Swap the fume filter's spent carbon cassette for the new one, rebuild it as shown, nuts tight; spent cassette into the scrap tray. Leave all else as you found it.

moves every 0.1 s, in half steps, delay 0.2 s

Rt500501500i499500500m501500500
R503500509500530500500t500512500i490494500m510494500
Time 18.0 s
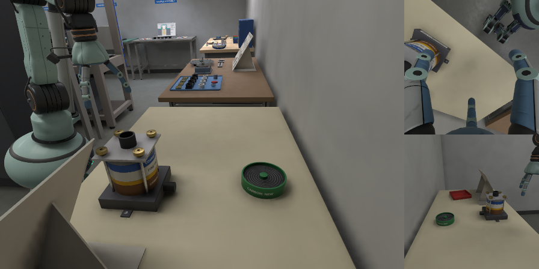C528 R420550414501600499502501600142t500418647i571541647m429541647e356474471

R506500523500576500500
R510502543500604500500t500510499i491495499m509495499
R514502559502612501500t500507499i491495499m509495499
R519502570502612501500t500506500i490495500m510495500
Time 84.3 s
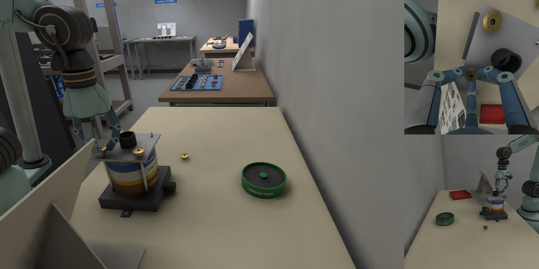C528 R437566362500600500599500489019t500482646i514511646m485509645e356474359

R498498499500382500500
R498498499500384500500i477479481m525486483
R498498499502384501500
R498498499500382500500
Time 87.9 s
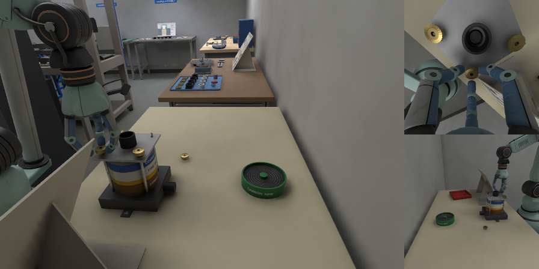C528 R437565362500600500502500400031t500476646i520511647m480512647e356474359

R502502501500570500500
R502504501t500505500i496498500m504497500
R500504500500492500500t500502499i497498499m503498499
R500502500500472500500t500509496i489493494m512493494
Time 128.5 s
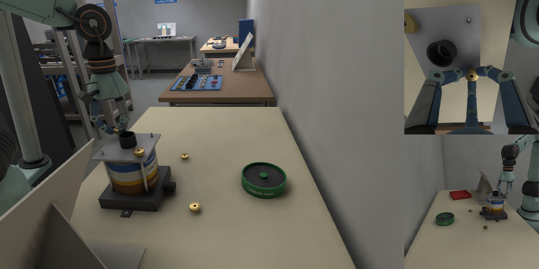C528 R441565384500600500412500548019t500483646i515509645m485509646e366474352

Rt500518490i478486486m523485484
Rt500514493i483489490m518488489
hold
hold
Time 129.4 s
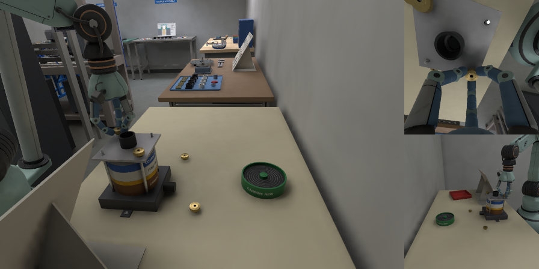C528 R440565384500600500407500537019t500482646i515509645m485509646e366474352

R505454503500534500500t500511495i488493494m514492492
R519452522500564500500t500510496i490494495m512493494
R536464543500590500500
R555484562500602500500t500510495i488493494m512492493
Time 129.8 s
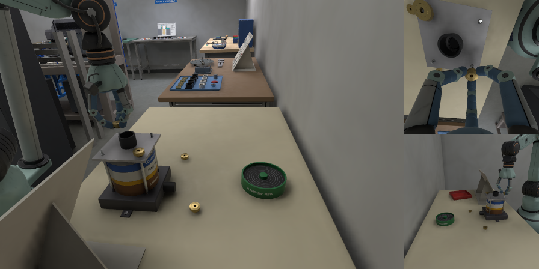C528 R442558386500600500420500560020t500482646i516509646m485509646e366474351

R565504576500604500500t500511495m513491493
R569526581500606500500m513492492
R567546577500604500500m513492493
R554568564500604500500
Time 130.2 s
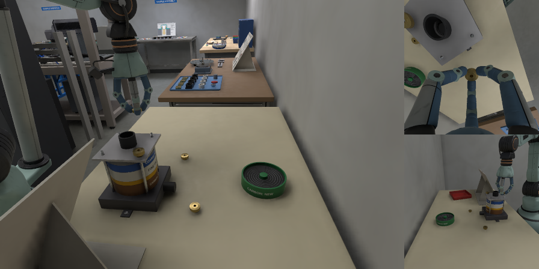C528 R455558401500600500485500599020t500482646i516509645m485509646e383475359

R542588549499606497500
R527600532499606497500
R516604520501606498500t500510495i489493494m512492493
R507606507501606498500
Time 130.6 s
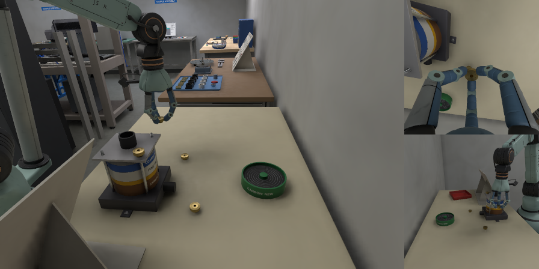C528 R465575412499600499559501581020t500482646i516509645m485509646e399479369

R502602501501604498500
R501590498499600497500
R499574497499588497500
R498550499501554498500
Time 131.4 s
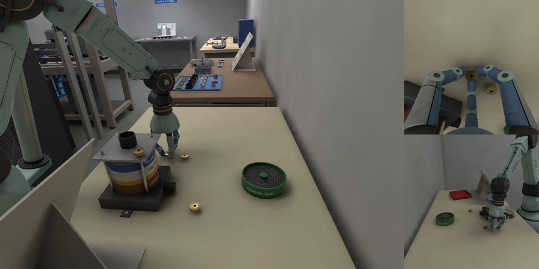C528 R466604413500600500600500492021t500482646i516509646m484509646e411486376

Ri502501500
hold
Rm499500500
hold
Rt500499500m498501500
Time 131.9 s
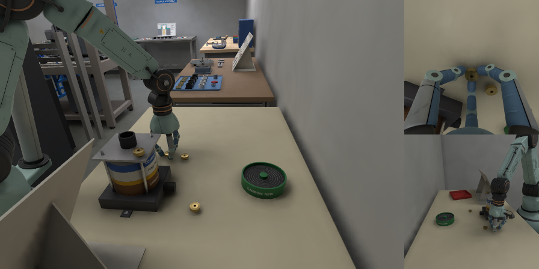C528 R466604413500600500600500492027t500478646i518510646m481511646e411486376

Ri501501500
hold
Rt500496500i504503500m496502500
hold
R500498500
R500494500i501501500
R500486500500502500500i501500500
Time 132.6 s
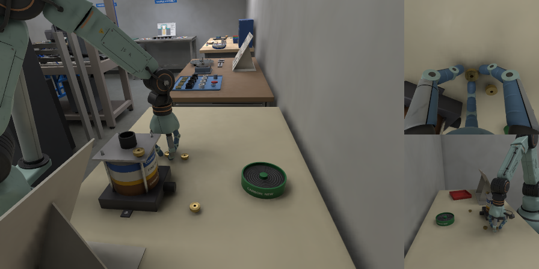C528 R466604413500600500600500492035t500474646i522513646m478513646e411486376

R500468500500516500500
R500446500500532500500i500500501
R500422500500554500500
R501404498500572500500i501501500
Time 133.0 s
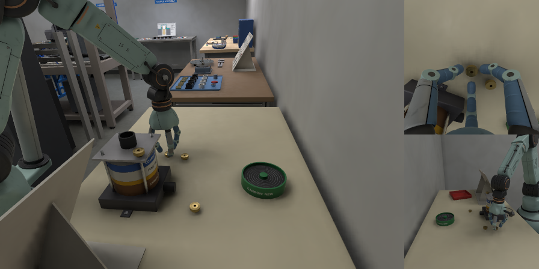C528 R466597413500600500598500480036t500474646i523513646m477513646e408484374

R500394493500580500500t500503499i496498498m505498498
R498394484499580502500t500499500i499500500m500501500
R496396469499580502500t500503499i495497499m504498499
R496402452499580502500t500507498i491494497m508495497
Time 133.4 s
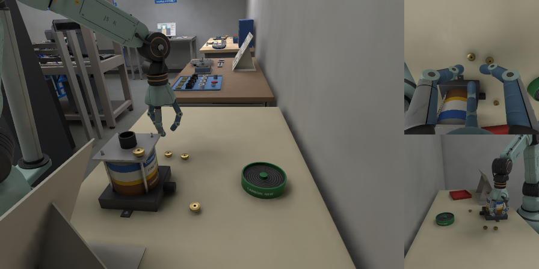C528 R466575412500600501572500431033t500475646i521512646m479512645e398479368

R493420426500580500500t500510497i487492495m512493495
R491440404497582501500t500497501i503502501m497502501
R488468390497580501500t500494502i508505503m493504503
R490488384499580502500
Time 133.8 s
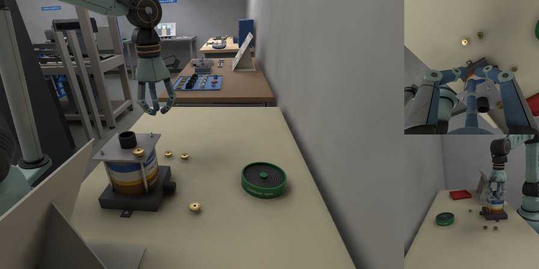C528 R464557397500600501520501402016t500482644i512507643m487508643e387476361

R488498380499580502500t500498501
R488502387497578501500m499501501
R490502405497580501500
R494506429497578501500
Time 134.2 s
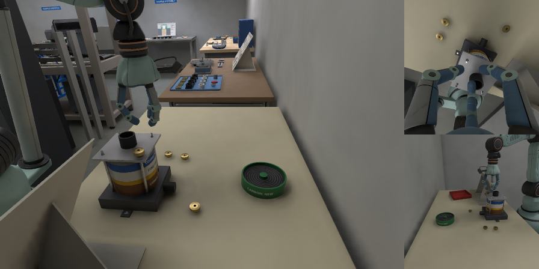C528 R461556372500600501461501408033t500475646i521512646m479512646e378474359

R497514450497576501500
R497522465497568501500
R499518480497546501500
R500508493497522501500
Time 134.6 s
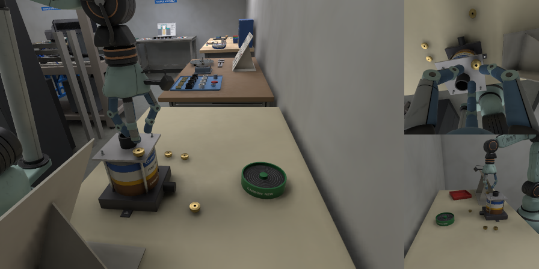C528 R460558360500600501418501443033t500475646i521512646m479513647e376474360

hold
hold
hold
R498516499
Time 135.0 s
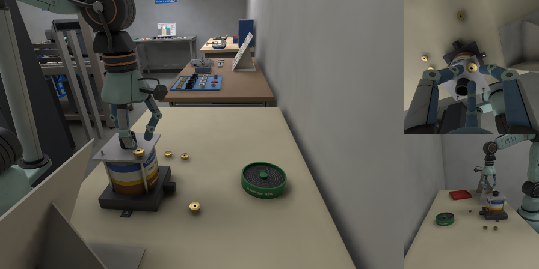C528 R460559359500600500413500451033t500475646i521512646m479513647e376474360

R498532499
R500538500
R500532500t500505500i496498500m504497500
R500520500
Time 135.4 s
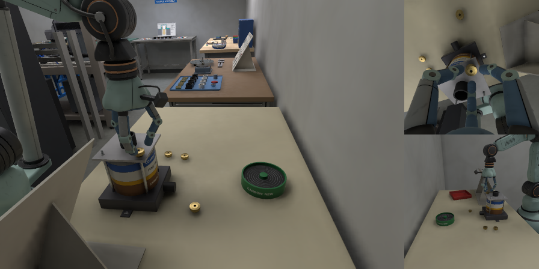C528 R460565359500600500413500451033t500475646i521512646m479513647e378474360

Rt500505500i496498500m504497500
Rt500505500i496498500m504498500
Rt500499500i496498500
Rt500507497i492495496m509495495
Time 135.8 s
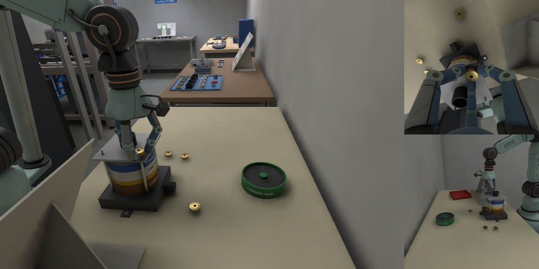C528 R460567359500600500413500451024t500480647i517510646m483510647e379474360

Rt500513494i486491492m516490491
Rt500518491i480488487m522487486
R500500500500498500500
R500500500500482500500m520487487
R500498500500466500500
R500498500500452500500i481489488
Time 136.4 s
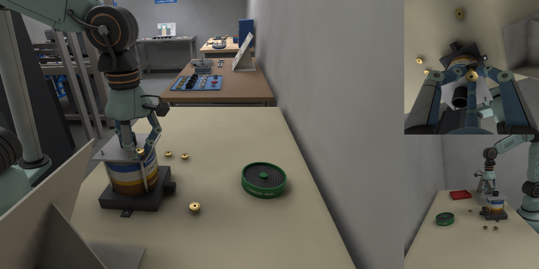C528 R460567359500600500414500449019t500482646i515509646m485509646e379474360

R500500500500448500500
R500500500500464500500
hold
Ri483488489m522489487
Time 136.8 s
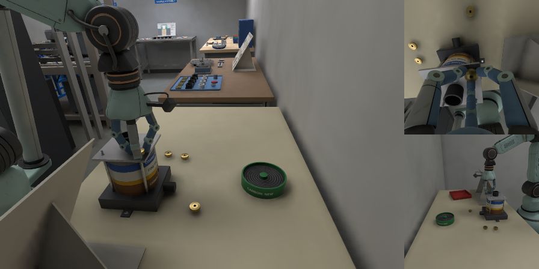C528 R460567359500600500435500424019t500482646i514510645m484508646e379474360

hold
R500498500500492500500
R500498500500452500500m521490487
R500498500502408501500
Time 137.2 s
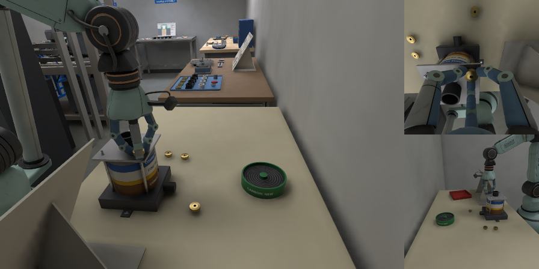C528 R460567359500600500438500422019t500482646i514509645m484508646e379474360

R500498500503390499500
R500498500501386498500t500519490i480486486m524487484
R498498499500382500500t500521489i478484484m526486482
R500498500500382500500t500522488i476484483m527485481
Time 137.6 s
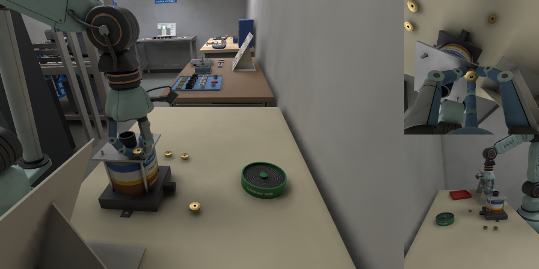C528 R460567359500600500499500400019t500482646i515509645m484508646e379474360

R500498500502386501500m527486481
R498498499502386501500i476485483
R498498499500384500500
R498498499501384498500
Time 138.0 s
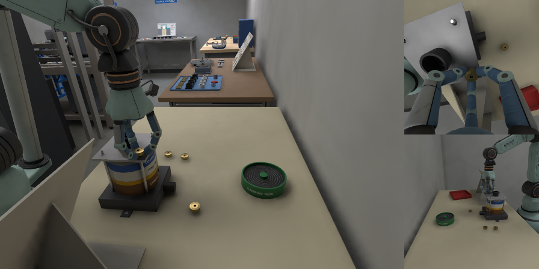C528 R460567359500600500576500435019t500482646i515509645m485509646e379474360

R498498499502382501500
R500498500502382501500
R500498500500386500500
R498498499501384498500
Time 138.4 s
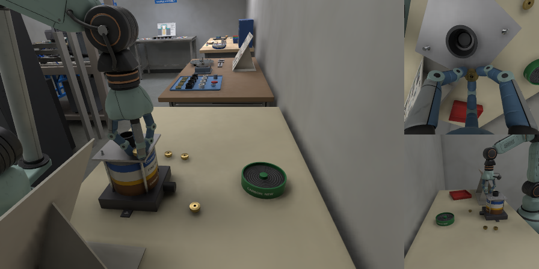C528 R460567359500600500599500516019t500483646i515509645m485509646e379474360

R498498499500384500500t500521488m526484481
R500498500500384500500
R500498500500384500500
R498500499500384500500i478481483m527486482
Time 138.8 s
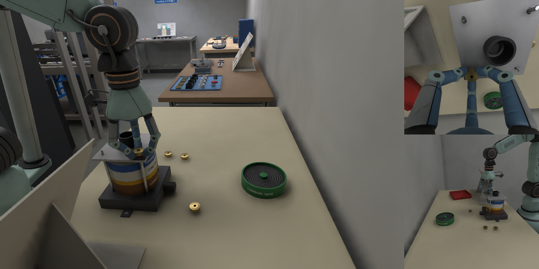C528 R460567359500600500552500585019t500483646i515510645m485509646e379474360

R500498500500382500500t500515492i484485488m521490487
R500498500500390500500t500516491i483485487m522489486
R498498499500430500500t500519490i479484485m525488484
Rt500521488i476483482m527486481
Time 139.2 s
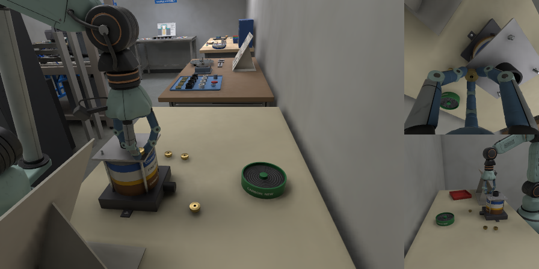C528 R460567359500600500470500595019t500482646i515509645m485508646e379474360

Ri477483483
R498498499500500500500
hold
hold
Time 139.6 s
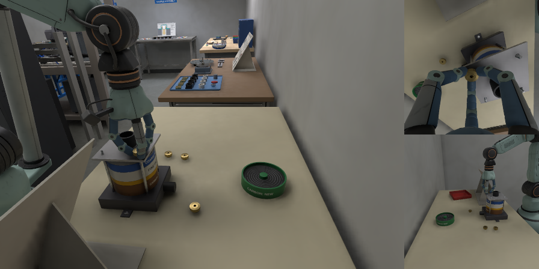C528 R460567359500600500451500587019t500483645i515509645m485508646e379474360

R499496497t500516492i482487488m521489487
R499492497500510500500t500506498i493495497m508496497
R499484497500552500500t500499500i501500500m499500500
R499480497500596500500t500497500i503501500m498501500
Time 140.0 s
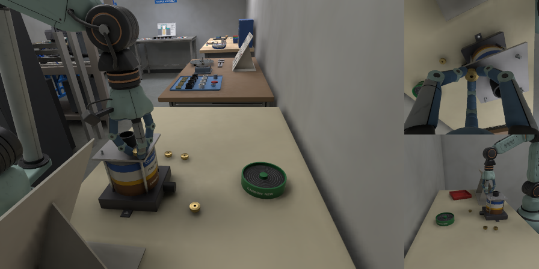C528 R460567359500600500453500588020t500482646i515509646m485509646e379474360

R501484498500616500500m498500499
R500494500500618500500
R500500500499620502500t500498500i501501500m498501500
R500502500499620502500i502501500m498501500
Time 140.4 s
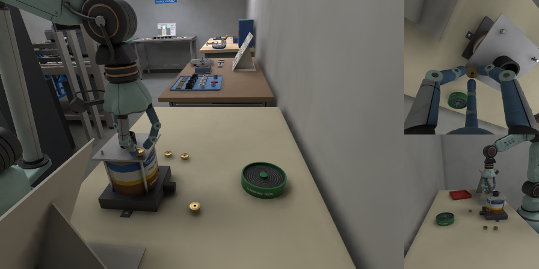C528 R460564358500600500528500596025t500479646i518510646m482510646e378474360

R500508500500620500500t500498501i502501501
R500514500498622499500
R500512500497620501500m499501501
R500504500500618500500
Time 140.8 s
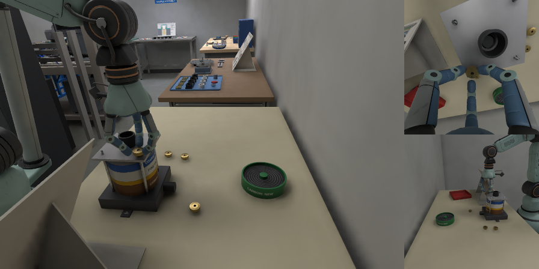C528 R460565358500600500593500537029t500477647i520511646m481511646e378474360

R500500500500620500500
R500500500500620500500
R500500500500618500500
R500500500500618500500
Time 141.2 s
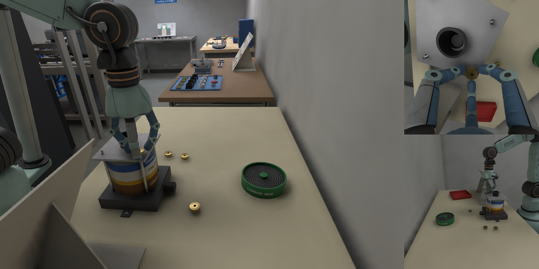C528 R460566358500600500587500451031t500477647i520511647m480512647e379474360

R500500500498620499500
R500500500497620501500
R500500500500620500500
R500500500500620500500
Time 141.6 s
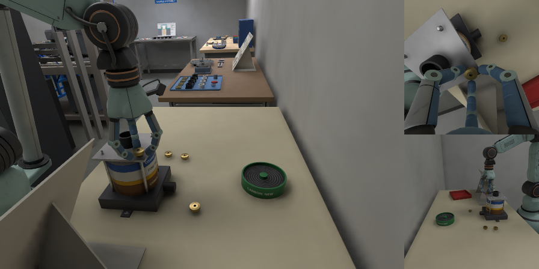C528 R460566358500600500517500401031t500477647i520511647m480512647e379474360

R500500500500618500500
R500500500498610499500t500505500i495498500m505497500
R499502502498570499500
R499504502t500505500i495497500m505497500
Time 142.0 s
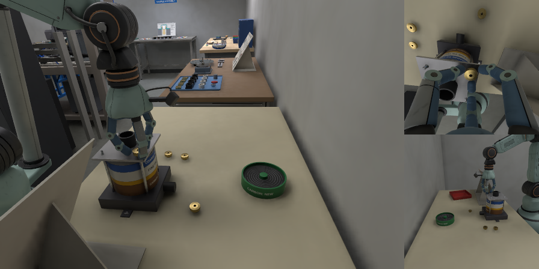C528 R460566358500600500436500424029t500478647i520511647m480511647e378474360

R499504502500492500500t500505498i495497497m506496497
R500502500500472500500t500513493i484491490m516490490
R500502500502436501500t500520488i476486483m525485482
R500500500502400501500t500517491i480487487m521487486
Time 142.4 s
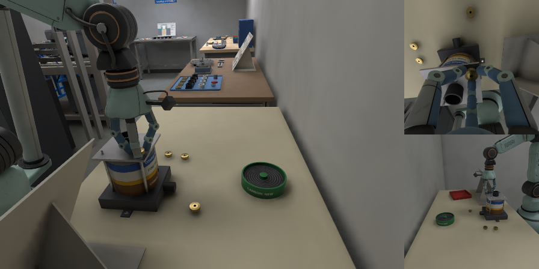C528 R460566359501600500434500425021t500481647i515509646m484509647e378474360

R500500500500386500500t500519490i478486485m523487484
R498500499500384500500t500521489i476484483m526486482
R498498499500382500500
R500500500500382500500t500521488
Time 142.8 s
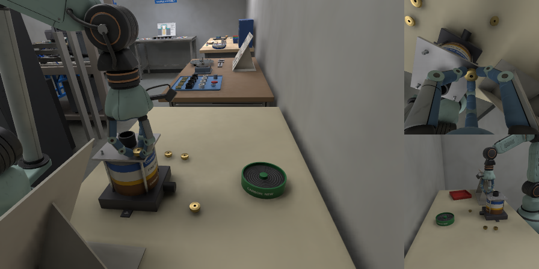C528 R460567359500600500507500400019t500482646i514510645m485508646e379474360

R498500499502384501500
R498498499502382501500
R498498499500382500500
R498500499501384498500
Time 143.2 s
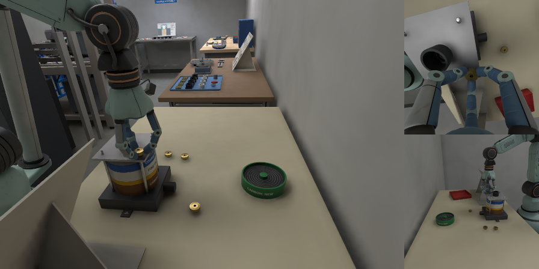C528 R460567359500600500581500441019t500482645i515509645m485509646e379474360

R498500499502382501500
R500498500502384501500
R500498500500384500500
R498498499500382500500
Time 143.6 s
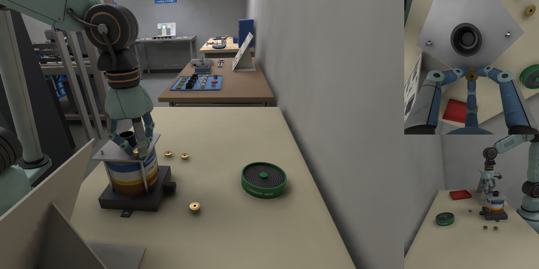C528 R460567359500600500597500524019t500483645i515509645m485509646e379474360

R498498499500382500500
R501500498502384501500
R501500498502384501500
R500498500500384500500
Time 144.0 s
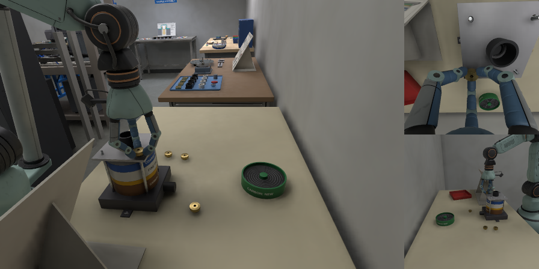C528 R460567359500600500543500590019t500483645i514510645m485509646e379474360

R500498500501384498500t500520489i476483483m526486482
R500500500500390500500
R500500500500430500500
hold
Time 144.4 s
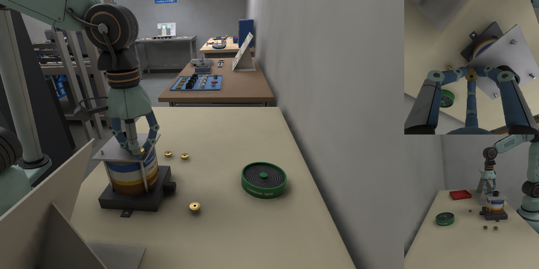C528 R460567359500600500461500592019t500483645i515509645m485509646e379474360

Rt500518491i479485486m524487485
R500498500500500500500t500514493i484487490m519490489
hold
hold
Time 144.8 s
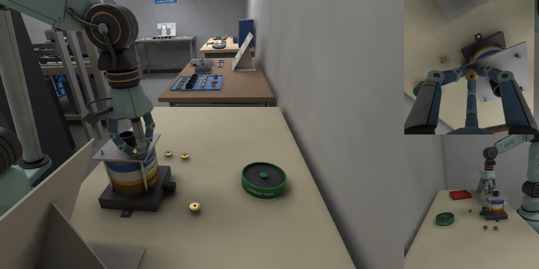C528 R460566359500600500451500587019t500482646i515509645m485509646e379474360

R499498497t500511495i487491492m514492492
R499494497500508500500t500504499i495497498m505497498
R501488498500550500500t500499500i501500500m499500500
R501484498500594500500t500497500i503501500m498501500
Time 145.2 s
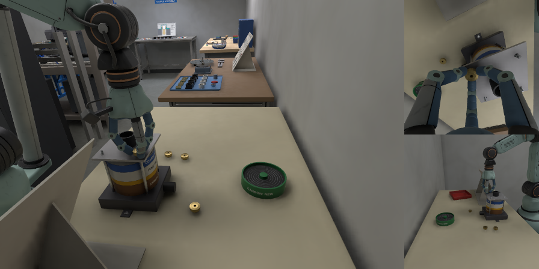C528 R460566359500600500453500588021t500482646i516509646m484510646e379474360

R501486498500616500500
R500494500499618502500
R500500500499620502500t500498500i501501500m498501500
R500502500497620501500i501501500m498501500
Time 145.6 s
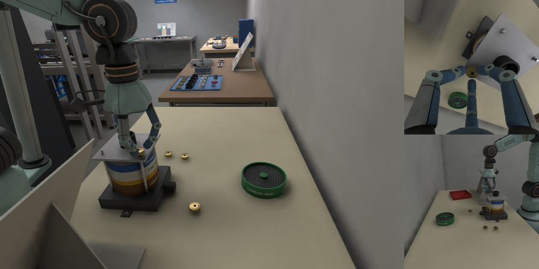C528 R460564358500600500529500596026t500479646i518510646m483511646e378474360

R500508500498618499500m498501500
R500514500500620500500t500499501i501501501
R500512500500620500500i501501501
R500504500500620500500
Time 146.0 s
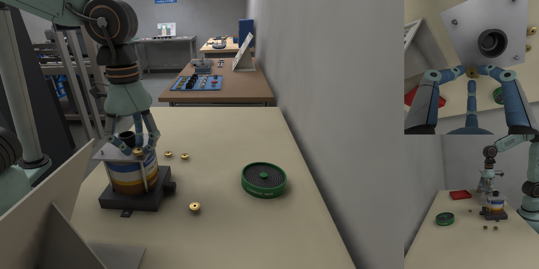C528 R460565358500600500593500538029t500477646i519511646m481512646e379474360

R500500500500618500500m499500500
R500500500500620500500
R500500500498618499500
R500500500498618499500
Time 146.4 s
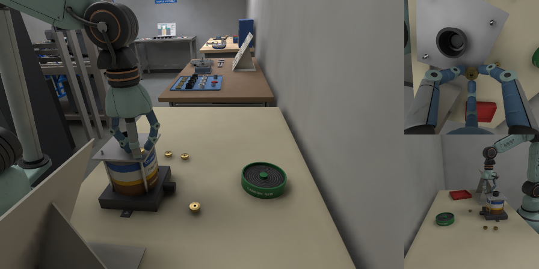C528 R460566359500600501587500451031t500477647i520512647m480512646e379474360

R500500500500620500500
R500500500500620500500
R500500500500620500500
R500500500500620500500
